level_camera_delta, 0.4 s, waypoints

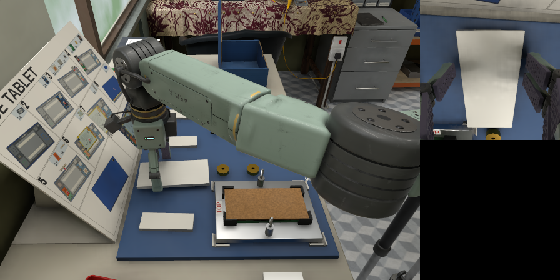R -114 473 470, 0 100 0, -6 0 100, 84. Camera 1333, -1 64 77, 100 1 0

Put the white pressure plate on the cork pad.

R501504500500500500484
